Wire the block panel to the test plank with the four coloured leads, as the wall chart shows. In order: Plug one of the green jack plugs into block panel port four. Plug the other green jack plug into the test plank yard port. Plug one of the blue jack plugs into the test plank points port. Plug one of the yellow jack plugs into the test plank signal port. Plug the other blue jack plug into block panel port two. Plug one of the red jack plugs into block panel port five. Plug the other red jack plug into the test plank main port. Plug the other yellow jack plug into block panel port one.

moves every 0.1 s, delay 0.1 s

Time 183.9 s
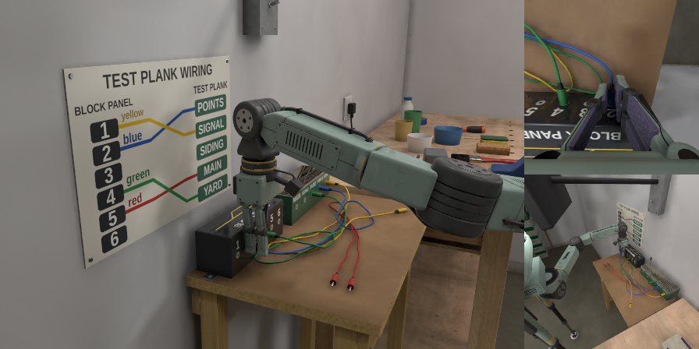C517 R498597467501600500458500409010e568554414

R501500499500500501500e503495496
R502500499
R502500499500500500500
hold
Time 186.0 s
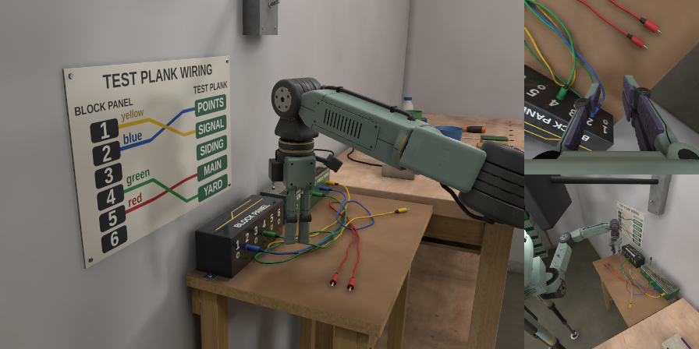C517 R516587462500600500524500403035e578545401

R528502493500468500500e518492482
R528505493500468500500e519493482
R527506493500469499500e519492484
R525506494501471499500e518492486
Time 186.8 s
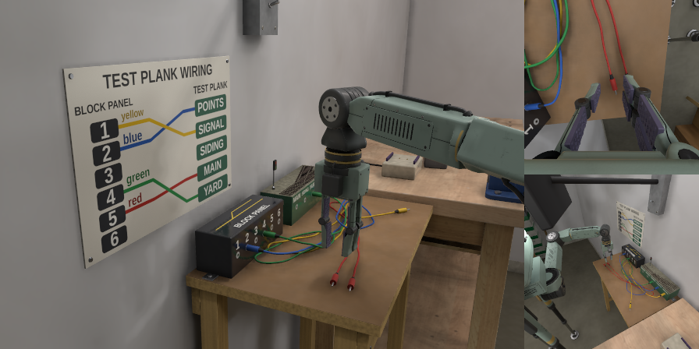C517 R535590457499600500584500446035e592539389

hold
hold
R499507500500492499486
R498514499500485499500e496509499
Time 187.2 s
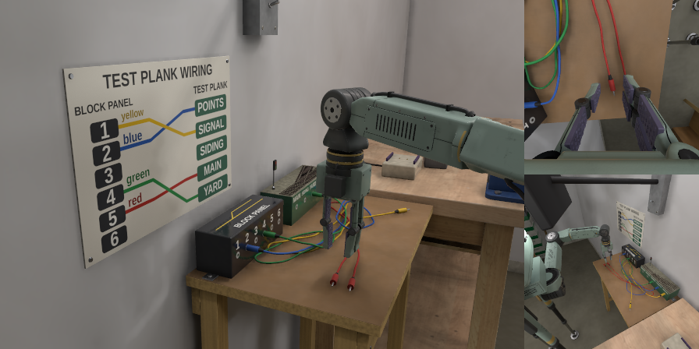C517 R535591457500600500586500448035e593539388

R497523498500484500500e494520496
R497529498500487500500
R498528499500492500500
R500521500
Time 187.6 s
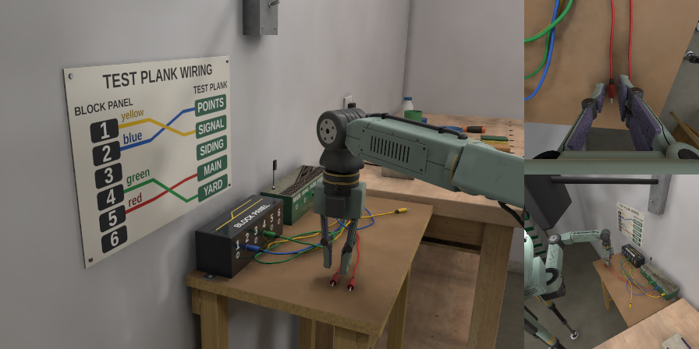C517 R534601457500600500595500467021e591545387

R501511500
R500504500
hold
R500500500500500500480
hold
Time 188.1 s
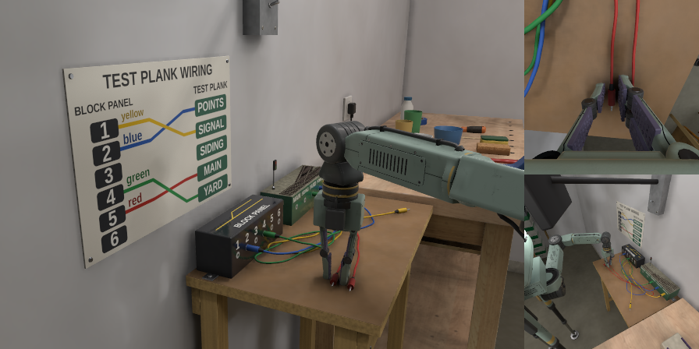C517 R534605457500600500595500468021e591548386

hold
hold
hold
hold
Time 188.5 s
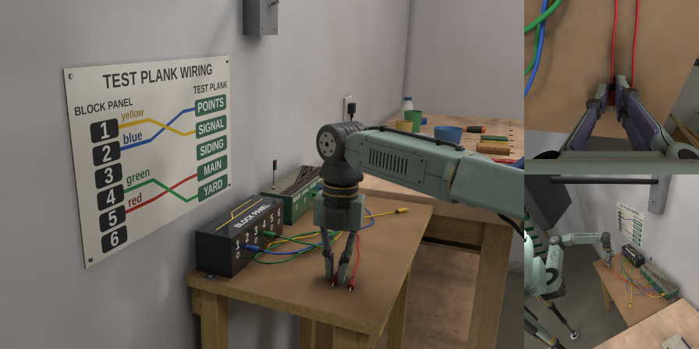C517 R534605457500600500595500468011e591548386

hold
hold
hold
hold
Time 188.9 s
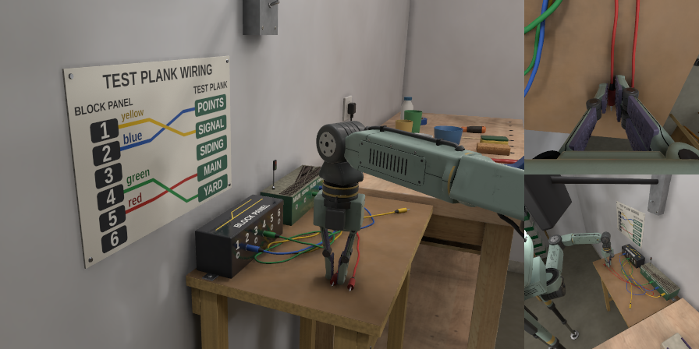C517 R534605457500600500595500468011e591548386

R500488500500505500500
R500475501500511500500
R498466504500518500500
R495466509500525500500e492489512
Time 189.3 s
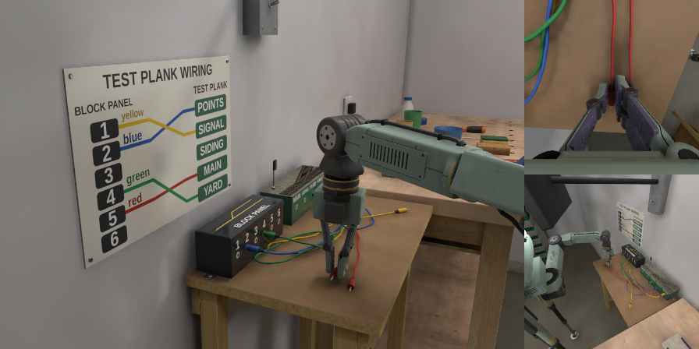C517 R534600457500600500592500462011e591547386

R492477516500530500500e486494516
R490489522500532500500e482500518
R488497525500533500500
R487499526500533501500
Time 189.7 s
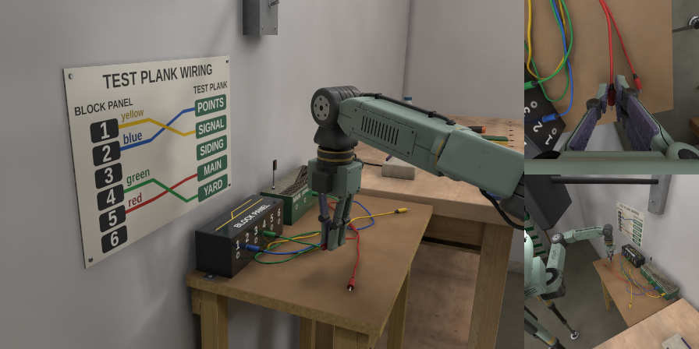C517 R531590463501600500570500429011e586545392

R488500525500532501500
R488501525500533500500
R487501525500534500500e483506522
R488500525500533501500e485503522
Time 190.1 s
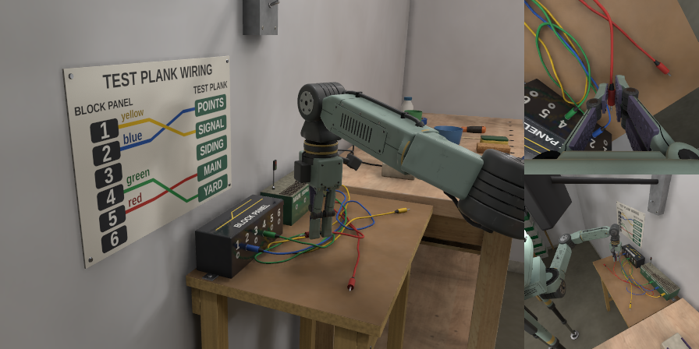C517 R526590473501600500529500404011e577548401

R488500525500533501500e485502524
R488501525500532501500
R487504524500530500500
R488508520500526500500
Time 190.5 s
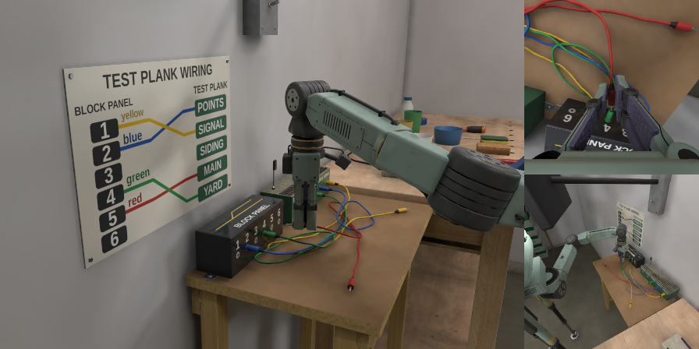C517 R521590484500600500482500402011e570550411

R490514515501517500500
R492518508
R495513503500501501500
hold
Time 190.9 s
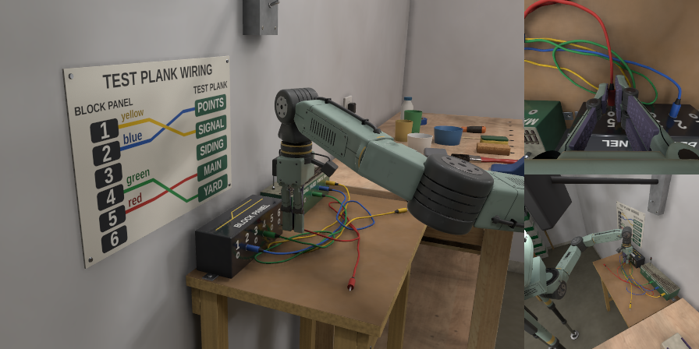C517 R516595490501600500458501409011e566554417

hold
hold
R497499501
R494499502500500499500e499496505
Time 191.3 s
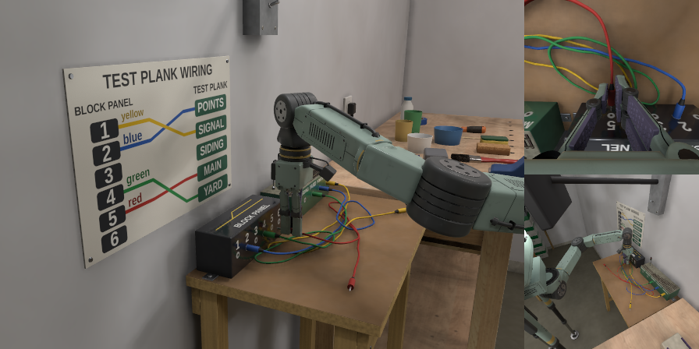C517 R516596490500600500458500409011e566555418

R493499503
R493500503
R492500504
R491500504500500501500
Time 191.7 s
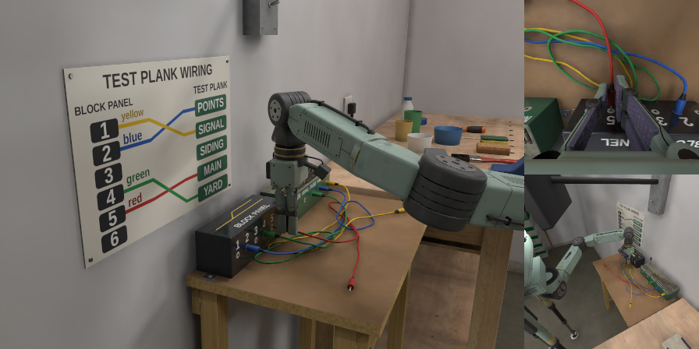C517 R513596491501600500458500409011e565554420

R488500505501499502500
R487501506501499503500
R489501505
R493500503501500503500
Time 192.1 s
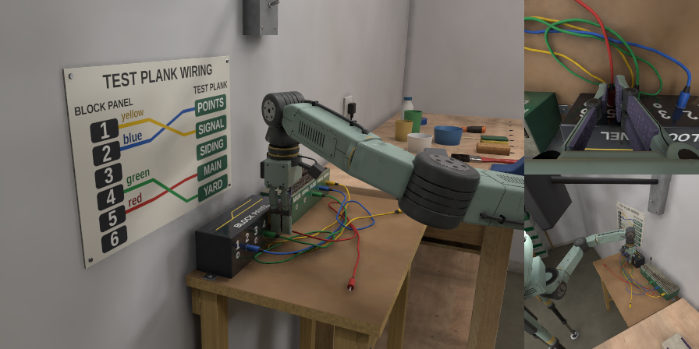C517 R510596493501600500458500409011e564554423

R497500501501500502500
R501499499501500501500
R502499498
R502499499500500500500
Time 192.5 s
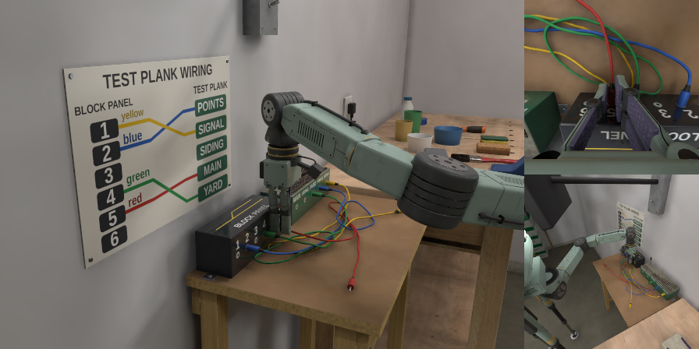C517 R510596493501600500458500409011e564554423

hold
hold
R501499499500500500511
hold
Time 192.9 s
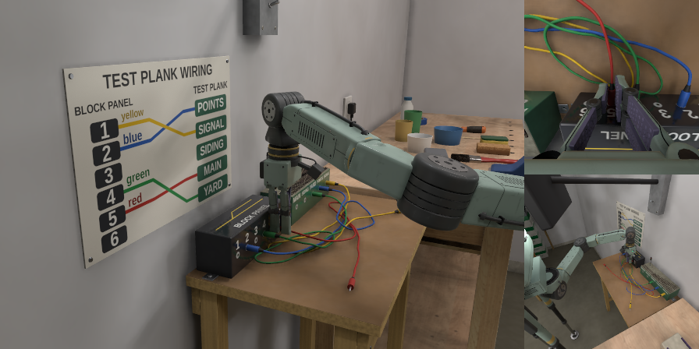C517 R510596493500600500458500409011e564555423

hold
hold
R501498499500499500512
R504488497500497500500
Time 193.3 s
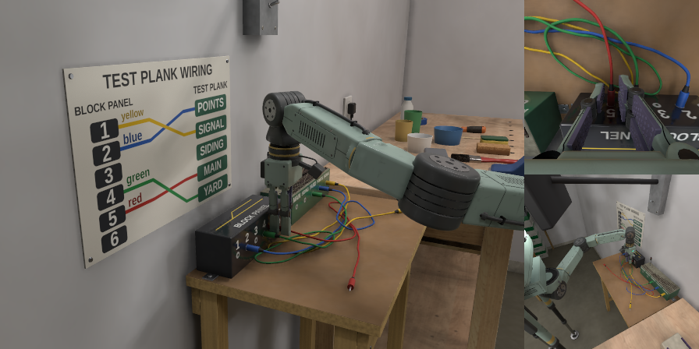C517 R511596492500600500458500409022e564554423

R508478492500493500500e506486493
R514478484500483500500e510485484
R519485477500473500500e514488474
R522491472500467499500e517491469
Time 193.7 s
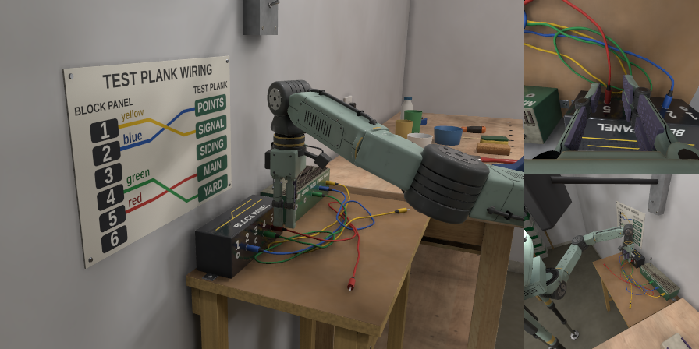C517 R514590489500600500469500405034e567550419

R523494471500466499500e519491468
R523495471500466500500
R523496471500465500500
R523499472500466499500
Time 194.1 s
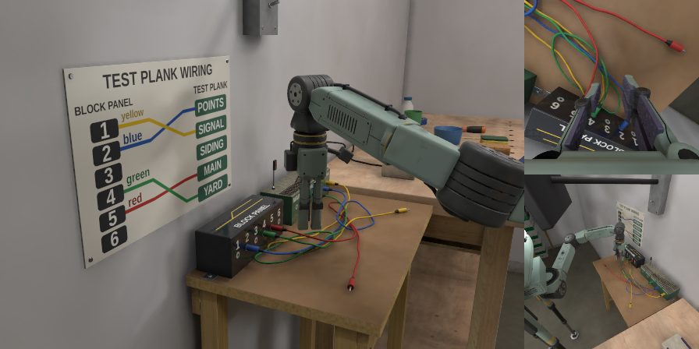C517 R523586477500600500517500401034e575547406

R523502472500466499500e525493471
R523505471500467499500e527492472
R523507471500467499500e528493473
R522508473500468499500
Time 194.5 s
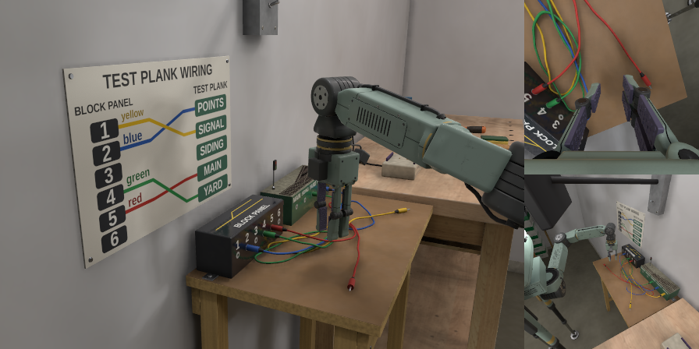C517 R533587466499600500561500421034e585544393

R520507476500471499500
R515505482500478499500
R510503488500486500500
R505502494
